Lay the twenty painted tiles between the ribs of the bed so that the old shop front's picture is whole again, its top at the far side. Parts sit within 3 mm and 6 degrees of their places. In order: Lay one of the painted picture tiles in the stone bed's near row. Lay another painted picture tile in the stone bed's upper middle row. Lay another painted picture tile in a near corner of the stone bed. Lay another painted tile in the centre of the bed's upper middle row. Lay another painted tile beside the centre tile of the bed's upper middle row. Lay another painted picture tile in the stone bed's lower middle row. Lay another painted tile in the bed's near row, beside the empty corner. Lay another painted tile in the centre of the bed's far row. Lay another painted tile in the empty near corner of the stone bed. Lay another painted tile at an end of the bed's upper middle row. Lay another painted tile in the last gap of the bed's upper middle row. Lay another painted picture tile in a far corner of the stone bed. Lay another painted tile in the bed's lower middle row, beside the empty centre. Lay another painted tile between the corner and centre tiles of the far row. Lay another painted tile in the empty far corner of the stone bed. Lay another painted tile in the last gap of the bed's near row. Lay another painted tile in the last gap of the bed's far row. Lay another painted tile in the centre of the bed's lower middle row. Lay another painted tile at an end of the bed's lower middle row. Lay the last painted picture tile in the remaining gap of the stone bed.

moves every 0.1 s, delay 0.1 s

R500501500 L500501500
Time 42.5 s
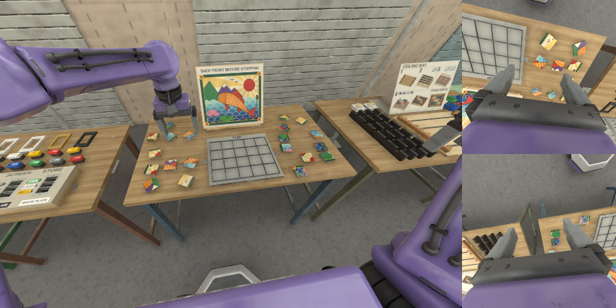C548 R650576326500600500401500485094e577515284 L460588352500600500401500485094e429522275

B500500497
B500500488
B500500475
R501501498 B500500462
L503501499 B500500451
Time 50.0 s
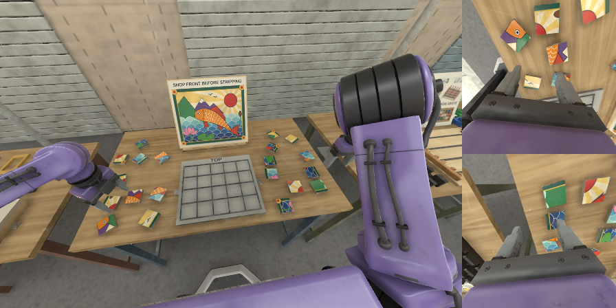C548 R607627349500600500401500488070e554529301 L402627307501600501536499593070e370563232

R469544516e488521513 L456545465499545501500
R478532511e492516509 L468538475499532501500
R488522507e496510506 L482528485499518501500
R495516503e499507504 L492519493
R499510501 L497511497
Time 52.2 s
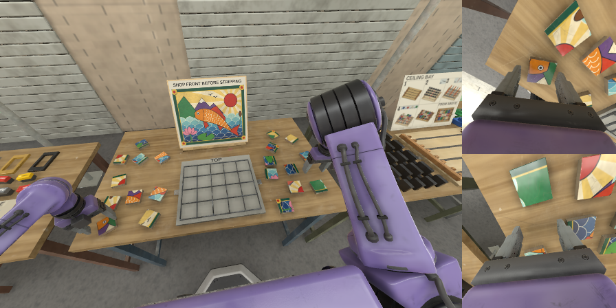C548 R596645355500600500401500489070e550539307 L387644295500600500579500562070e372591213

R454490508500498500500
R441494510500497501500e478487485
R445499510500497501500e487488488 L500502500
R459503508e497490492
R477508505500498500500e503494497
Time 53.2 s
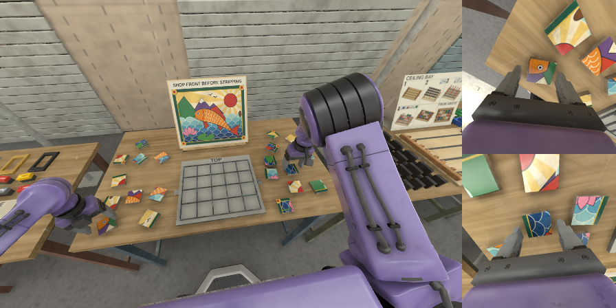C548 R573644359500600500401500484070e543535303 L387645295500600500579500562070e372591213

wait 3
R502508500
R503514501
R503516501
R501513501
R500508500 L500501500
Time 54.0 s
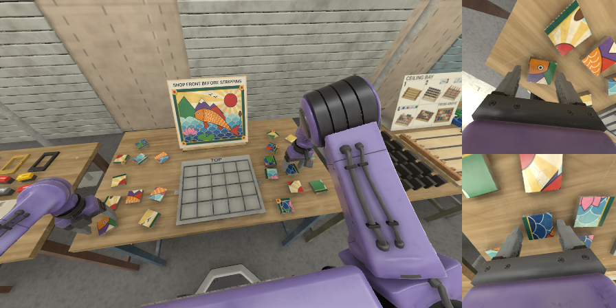C548 R574647359500600500401500484070e545537305 L387645295500600500579500562070e372591213

R500504500501500500500
R500502499
hold
hold
R500501500500500500476
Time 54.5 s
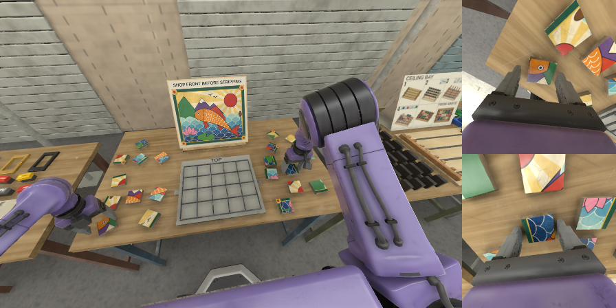C548 R574649359500600500401500484070e545538305 L387645295500600500579500562070e372591213

hold
hold
hold
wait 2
Re507496499
Re521490499
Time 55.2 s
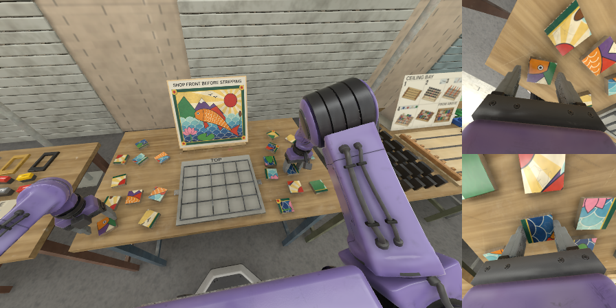C548 R574649359500600500401500484055e545537305 L387645295500600500579500562070e372591213

Re535486498
Re542485497
Re544487496
Re544490496
Re544494496
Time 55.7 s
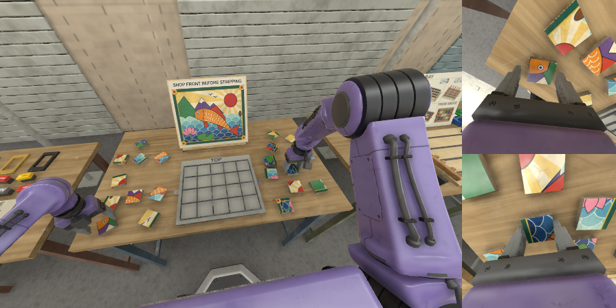C548 R574649359500600500401500484055e557533305 L387644295500600500579500562070e372591213

Re544497495
Re544500494
Re544503494
Re544506493
Re545509492
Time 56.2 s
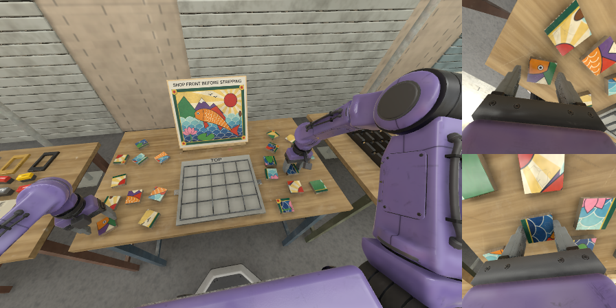C548 R574649359500600500401500484055e576532303 L387644295500600500579500562070e372591213

Re546514492
Re546518491
Re546522490
Re545527490
R500497501e539525489
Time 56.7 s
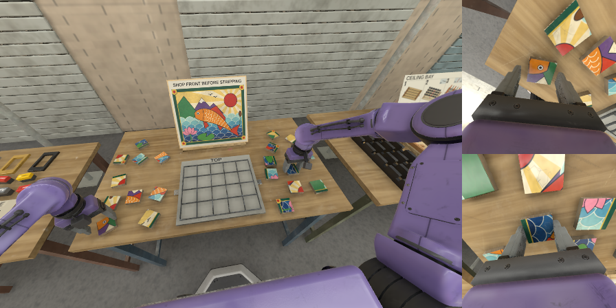C548 R574649359500600500401500484055e595539300 L387644295500600500579500562070e372591213

R501487501e527513488
R497477498500503500500
R487472491500509500500
R472473482500518500500
R455479470500530500500
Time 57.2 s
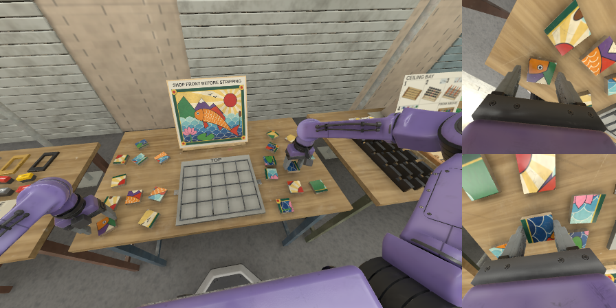C548 R572642358500600501401500490055e605543295 L387644295500600500579500562070e372591213

R441486461499539500500e464461495
R433492456499545501500
R431496454499547501500
R431499454500547501500
R431501454500547501500e431469491
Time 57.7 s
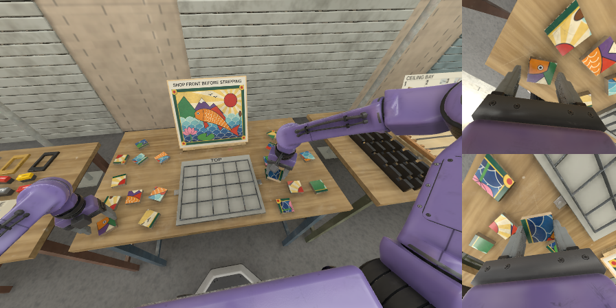C548 R547636341500600501411500546055e589527294 L387644295500600500579500562070e372591213

R431503454500547501500e429475488
R431505454499547501500e429481484
R431507454499547501500e428487480
R437509457499543501500e434493479
R450509466500534501500e449497482
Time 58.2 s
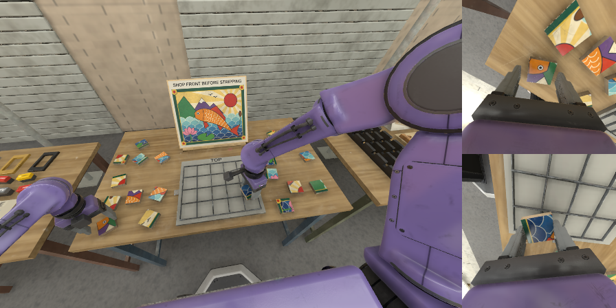C548 R518637322500600501460500592055e558517288 L387644295500600500579500562070e372591213

R466510477500523501500e465501489
R482511489e481503496
R492511496
hold
hold
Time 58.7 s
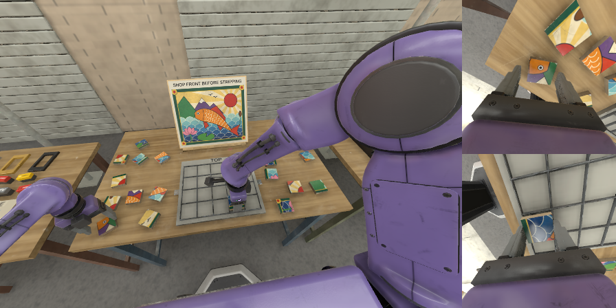C548 R507641315500600501485499599055e543517284 L387644295500600500579500562070e372591213

hold
R500501500
hold
hold
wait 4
R504501500 L503501501
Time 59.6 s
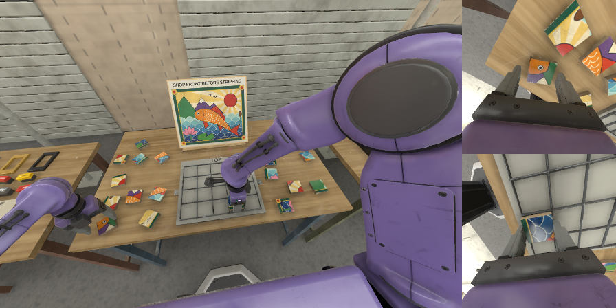C548 R507642315500600501485499599055e542518285 L387644295500600500579500562070e372591213

R507502501 L505502501500501500500
R507506501 L505507501
R504510501499501500500 L503512501
R502513500 L501514501
R500512500 L500512500
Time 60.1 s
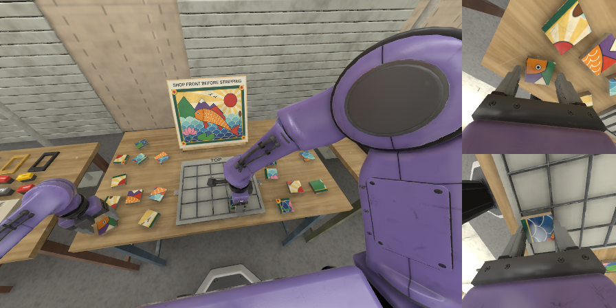C548 R509644315500600500486500599055e542518286 L389647296500600500579500561070e371590213

L500508500
hold
R502503500500500500500
hold
R502502500500500499515 L501501500500500501476
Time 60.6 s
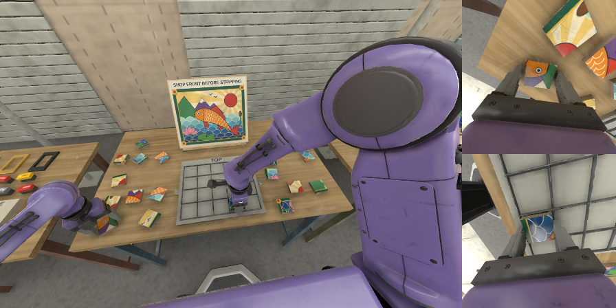C548 R509646315499600500486500599055e541520287 L389649296500600500579500561070e372590214

L500501500
hold
L500501500500500500500
L500501500
hold
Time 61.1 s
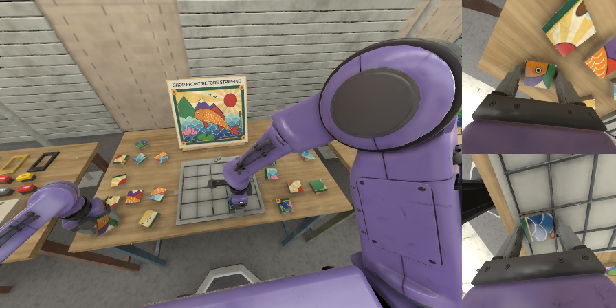C548 R509646315500600500486500599070e541520287 L389649295500600500579500561059e371590213

hold
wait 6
R500494500 L500490500
R501488502 L502480501500498500500
R507483510500497501500 L511472506500491500500
R514485522500493501500 L524473512500479500500
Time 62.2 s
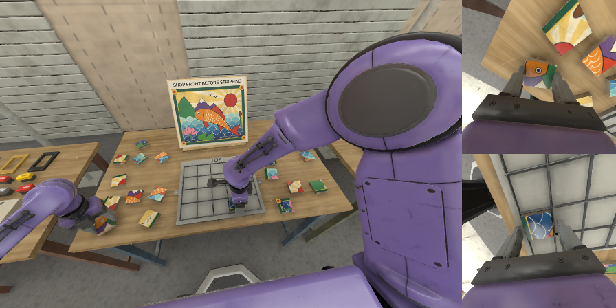C548 R509644315500600500486500599070e542519286 L389645296500600500578500562055e372590213

R526488541500488500500 L544478524500462500500
R535492557500483500500e542509524 L560485533500448500500
R542495567500480500500e547516529 L570492538500438500500
R545497570500479500500e548521529 L575496540500434499500
R546499570500479500500e544526527 L577498540500433499500
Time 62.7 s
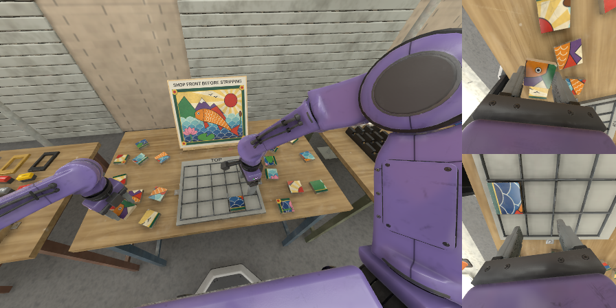C548 R521639335499600500465500594070e556520293 L409637307499600500527501596055e370565232

R545500569501479500500e540530526 L577499540501433499500
R544501570501479499500e535533525 L577500540501433499500
R544502570501479499500 L577502540501433499500
R544503571501479500500 L577503540501433499500e572474560
R544504570501479500500 L576504540501433499500e577481552
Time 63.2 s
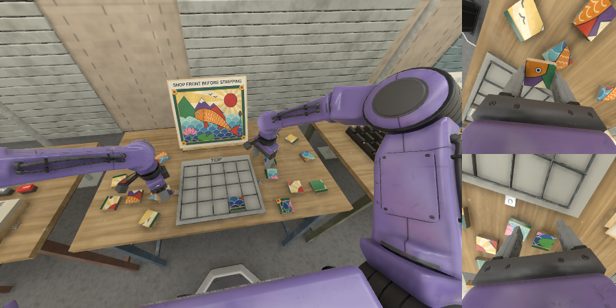C548 R539638364500600499438500579070e572534304 L440637323499600499435500576055e391541266

R543507570501479500500 L575505540501433499500e579489544
R540509567501480500500 L572506538501436499500e579495536
R532513554501484500500 L559507531501448499500e565501526
R523515538501488500500 L543508523501463499500e547504517
R511515521 L523509513501479500500e526505510
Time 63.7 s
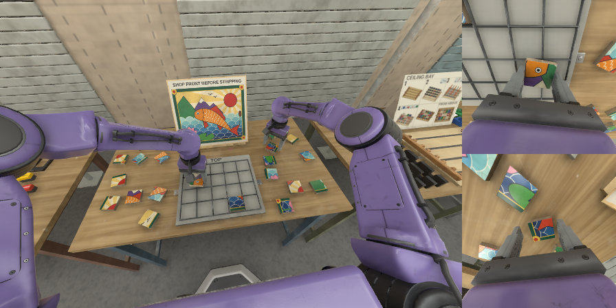C549 R556642391500600499419500559070e575556314 L469639338499600499400499498055e423536285

R502513509 L509510506
hold
L499505500
hold
hold
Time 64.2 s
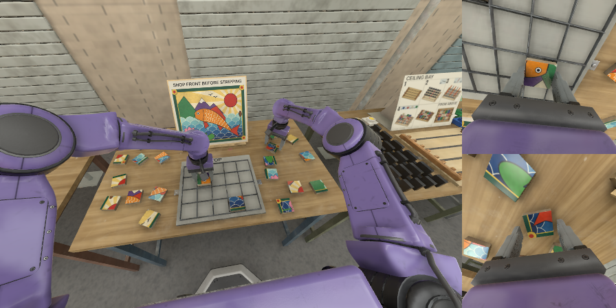C548 R558646395500600500417500555070e573564317 L473642341500600500401500485055e431539289

hold
hold
hold
R499501500
R499501500 L499500500
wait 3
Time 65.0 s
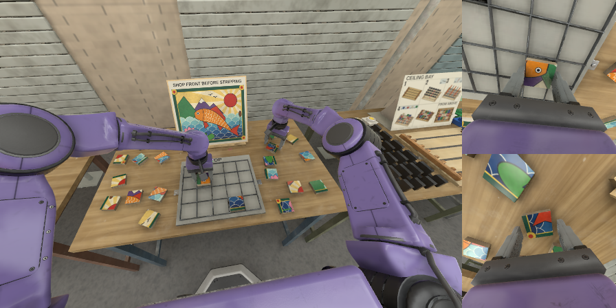C548 R558646395500600500417500556070e573564317 L473642341499600500401499485055e430539289

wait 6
R501505499 L500505500
R501509498 L500510501500500499500
R501511498 L500513501
R500509499 L500511501
L500507501
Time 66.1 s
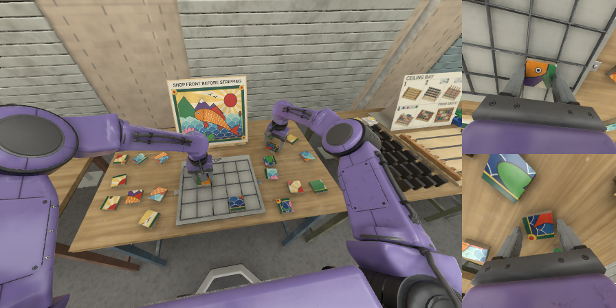C548 R558648395500600500417500555070e573565317 L473644341500600500401500485055e430540289

hold
hold
R500501500500500500476 L500501499500500500515
hold
R500502500
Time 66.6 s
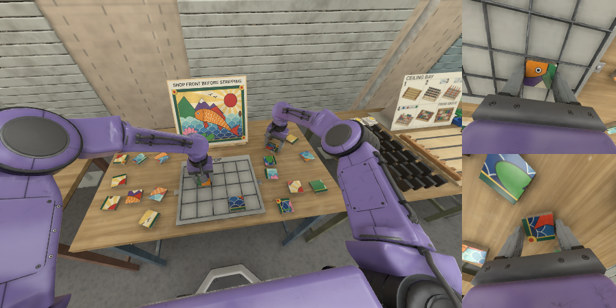C548 R558649395500600500417500556055e573566317 L473646341500600500401500485070e430541290

hold
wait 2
R500491500 L500495500
R499481498 L498488500500501500500
R495471489500503500500 L490484498500506500500
R488471475500508500500 L477484494500514500500
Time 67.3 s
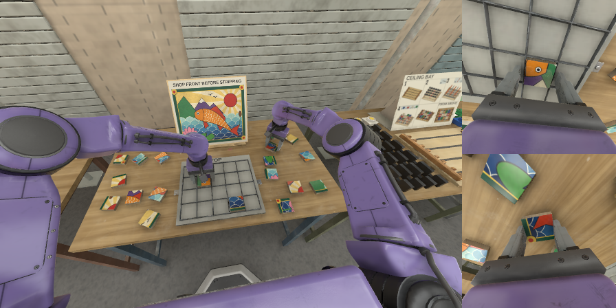C549 R558646394500600500417500556055e573564316 L473644341500600500401500486070e430540289

R479476454500514500500 L458488488500526500500e457493483
R470483436499520500500 L441490484501536500500e441498477
R465490424499523500500 L431494482500543500500
R463494419499525500500e497443468 L427496481500546500500
R464498418499525500500e489449468 L426499481500546500500
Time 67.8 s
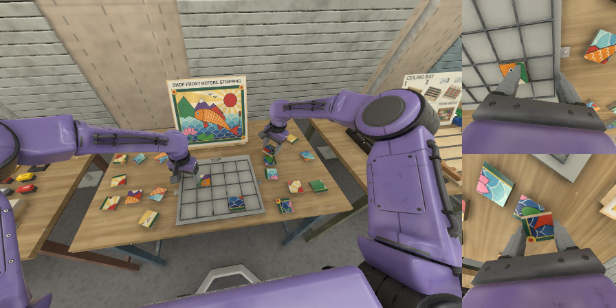C548 R549637376500600501430499571055e577541308 L455639337500600500403500523070e412538282

R465500419499525500500e481455468 L427501481500546501500
R465502419499525500500e472459467 L427503481500546501500
R464504419499525500500e466463467 L426504481500546501500
R464506420499525500500e461467466 L426507481500546501500
R466507423499524500500e460473467 L430511481500544501500
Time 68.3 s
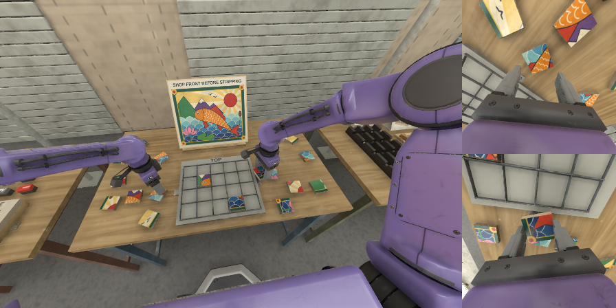C548 R534636342500600501459499591055e569522295 L425638329501600500438500579070e387545264

R473508438499519500500 L443515485500536501500
R481509455499514500500 L459517489500526501500
R490511476 L478516495500514501500
R496512489 L491514498
R499509497 L498509500
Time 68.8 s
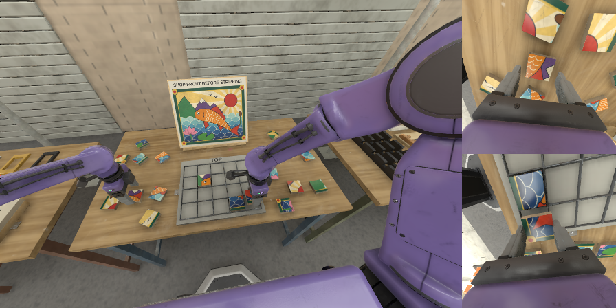C548 R524639319500600500484500599055e555515285 L403643323501600500482500598070e376556251

hold
L500502500500500500500
hold
hold
R500501501
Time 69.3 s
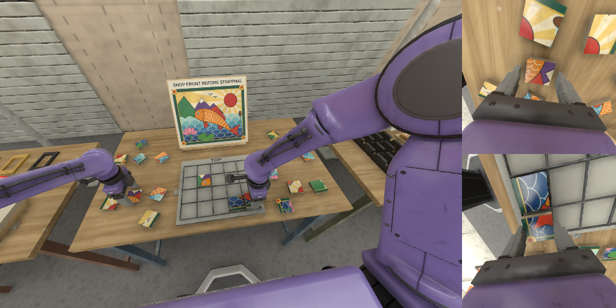C548 R524641317500600500485500599055e554515286 L402645323500600500484500599070e376557251

hold
R500501500500501500500
L501501500
hold
hold
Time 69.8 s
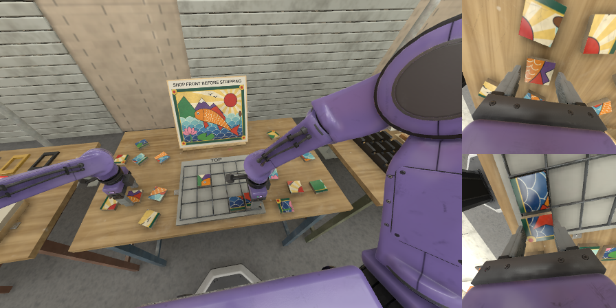C548 R523641318500600500485500599055e553516286 L402645323500600500483500599070e376556251

hold
R500506500 L500506501
R500510500 L501510501
R500513500 L501511501
R500512500 L500509501
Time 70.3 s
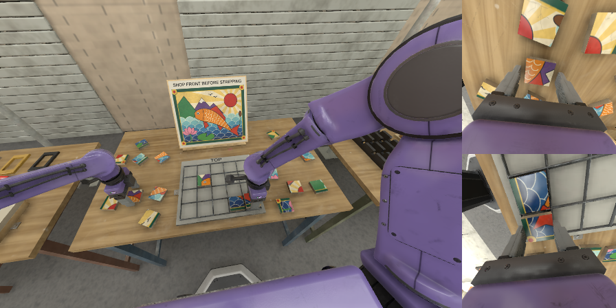C548 R523643318500600500486500599055e553516287 L403647323500600500483500599070e376557252

hold
R501504499 L500503500
hold
hold
R500501500
R500501500500499500515 L500501500500500500476
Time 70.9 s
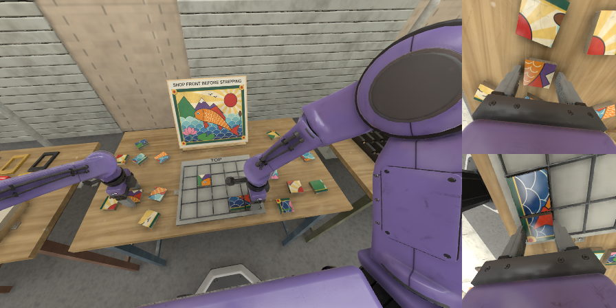C548 R524645317500600500486500599055e551518288 L403649323500600500483500599070e376557253

hold
hold
hold
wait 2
R500495500 L500490500
R502488501500499500500 L502480500
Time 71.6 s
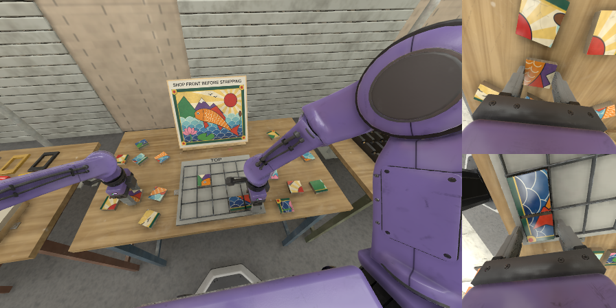C548 R524645317500600500485500599070e551518288 L403649323500600500483500599055e376557253

R511484504500491500500 L511472502
R524485508500479500500e539493496 L524473505e506487505
R545489516500461500500e561499502 L544478510e515483520
R563492524500447500500e581507503 L561485515e524480533
R575497528500437500500e592516500 L573491517499501500500e532479542
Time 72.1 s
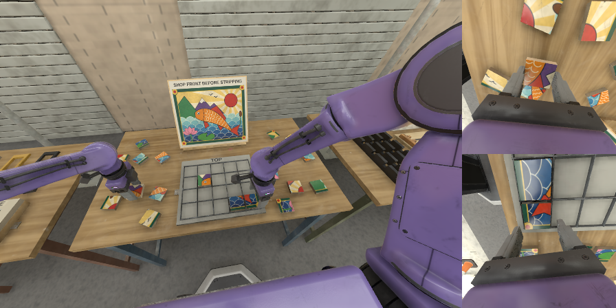C548 R530640320500600500465500594070e563515287 L409639325500600500483500599055e378553254

R579501529500433500500e595526494 L577494517e538481545
R578506528500432500500e590535490 L577497516e541485545
R574509526501435499500e581541486 L577499516e545488543
R561514521501448499500 L576501517e548492541
R544517515500463499500 L576502518e551496539
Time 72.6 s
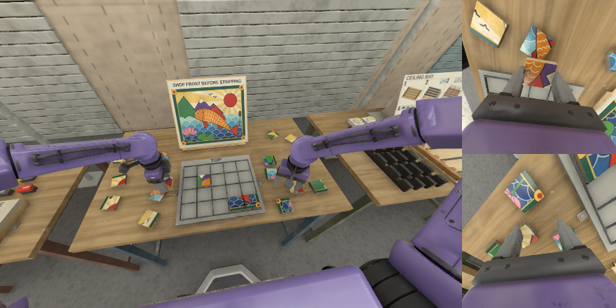C548 R561639332499600500404499527070e600527286 L439636332499600499484501599055e393546273

R525517509500479499500 L576503518e554500536
R511514504 L576504518501501499500e556504533
R502509501 L575506517e557508530
L572506516
R499502500 L559507513
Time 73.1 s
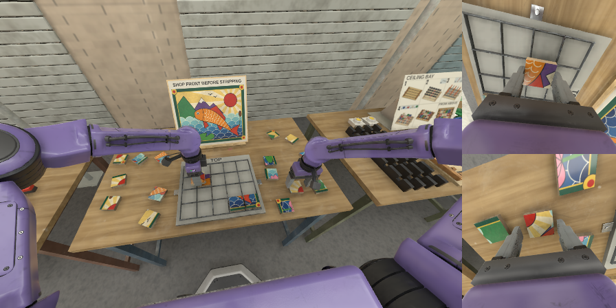C548 R573645336500600500400500493070e610536284 L471637339499600499485501599055e417546288

L542508510
R500501500 L523509506
L509510504
L501508501
hold
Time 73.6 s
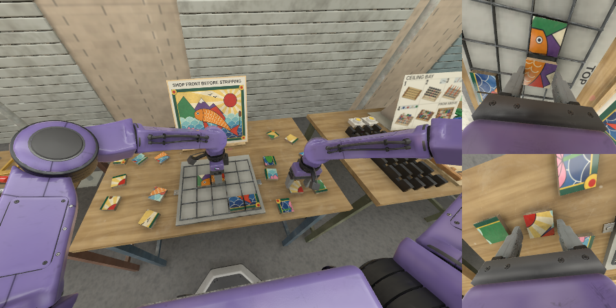C548 R572646336500600500400500493070e610536285 L488641343500600500485500599055e431550294

hold
L500501500
hold
hold
R499505499 L499506501
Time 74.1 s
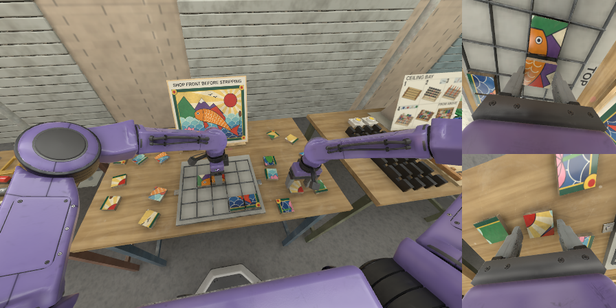C548 R572646336500600500400500493070e610536285 L488642343500600500485500599055e431551294

R499510498 L499510502
R499511498 L499513502
R499509499 L499512501
hold
L500505500
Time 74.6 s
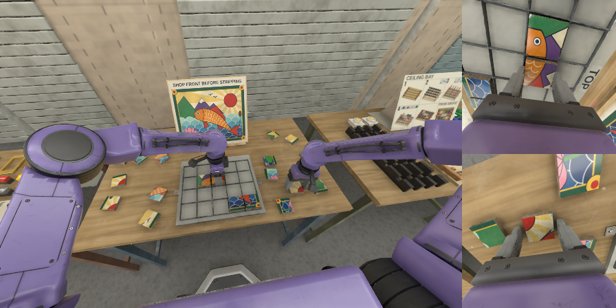C548 R572649335500600500400500493070e609537286 L488645344500600500485500599055e432553295

R500502500
hold
R500502500500500500476 L500501501500500500515
hold
hold
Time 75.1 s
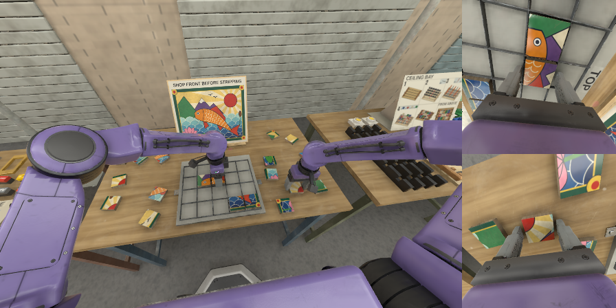C548 R572649335500600500400500493056e609537287 L488646344500600500485500599070e432553296

hold
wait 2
R500490500 L500494500
R498480500500499500500 L498488499500501500500e494494497
R488472502500492500500 L489484497500502500500
R473471504500482499500 L475485492500505500500
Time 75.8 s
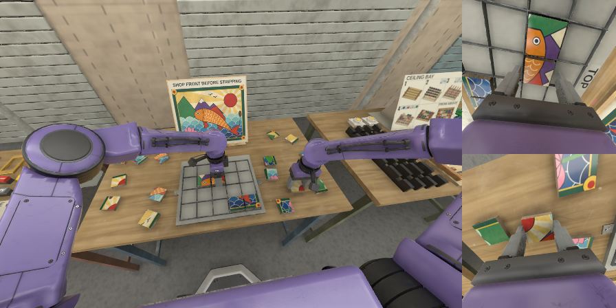C549 R572645335500600500400500492055e609536285 L488643344500600500486500599070e431552295

R450476508500466499500e484496514 L454487488500508500500
R431484512500453499500e474502529 L436490484500512500500
R418491514500445500500e466508538 L425495481500513500500
R413496514500441501500e458512542 L421498479499514500500
R412500513500440501500e453515541 L421501478499514500500
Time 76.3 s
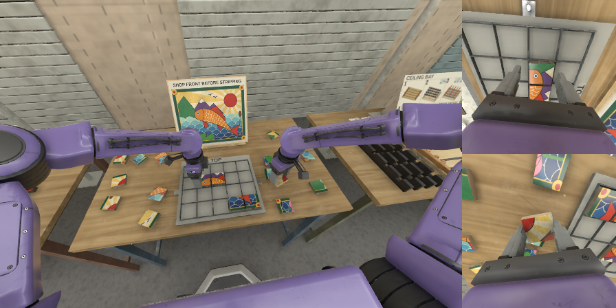C548 R548637339501600500420501440055e602534292 L466638338500600501499499600070e414547288

R413502513500440501500e449519539 L421502478499515500500
R414505513500441501500e446523537 L422507478500515500500
R417507513500444501500e446527532 L425510479500514501500
R432509511500454501500 L439515483500511501500
R451510507500467501500 L456517488499508501500
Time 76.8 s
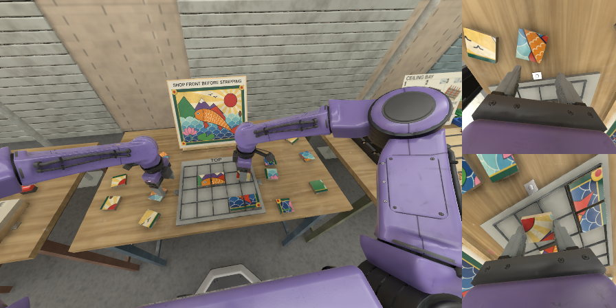C548 R513638345501600500492500400055e580543309 L434640330501600501520499598070e389550271

R474511504500481502500 L476517493
R490512503 L490514497
R498509502501498501500 L498510499
R500505501
hold
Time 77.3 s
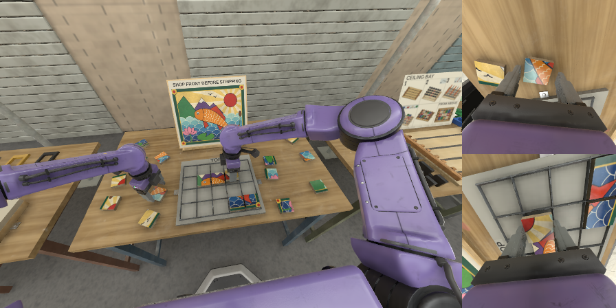C548 R503641346500600500515500401055e570549313 L426645327500600500525500597070e383554265

hold
hold
hold
R501506499 L501505498
R501510498 L501509497500501500500
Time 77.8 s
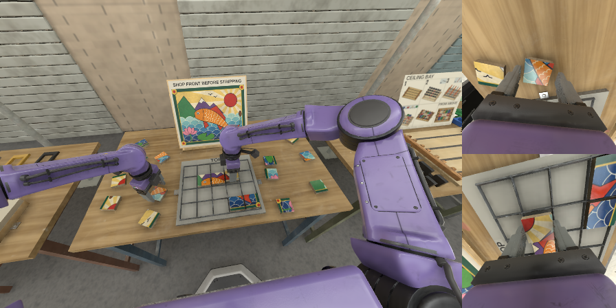C548 R503641346500600500514500401055e570549313 L426645327500600500525500597070e383554265

R500513498 L500510496
R500512499 L500508498
L500505499
hold
R500502500
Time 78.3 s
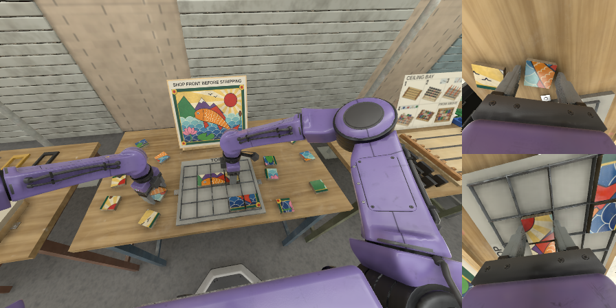C548 R504645346500600500514500401055e570550314 L426648326500600500526500597070e383555265

R500501500500500500515 L500501500500500500476
hold
hold
hold
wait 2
R500495500 L500491500e497498495
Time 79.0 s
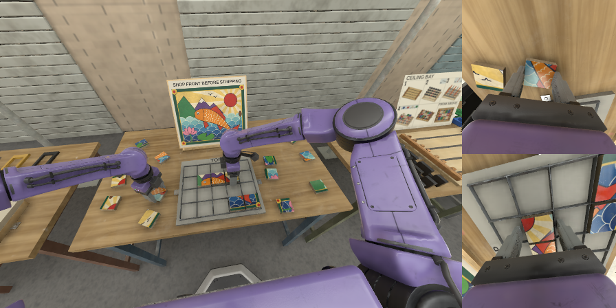C548 R504646346500600500514500401070e569551314 L426648326500600500526500597055e383555266

R502488501 L502480500500498500500
R511484506 L512472500501491500500
R524484512e522495495 L526472500500482500500
R544488523499502500500e534500494 L549478502500467500500
R560491533e542504492 L567484504499454500500
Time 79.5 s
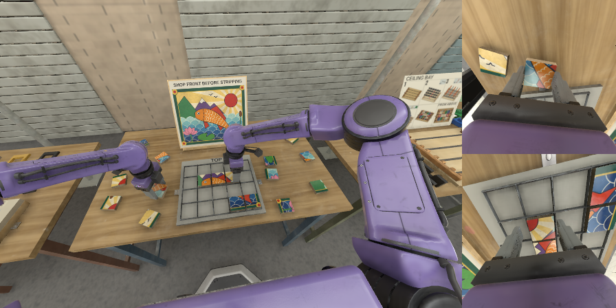C548 R508640348500600500514500401070e573549313 L431640327500600500514500599055e384552265

R572496539500503500500e545506490 L579491504499445500500
R576500541500503500500e542509489 L583495504500442500500
R575504540500503500500e537513490 L583498503500441500500
R571509538500503500500e529515493 L583500503500441500500
R558513531e520515496 L583502503500441499500
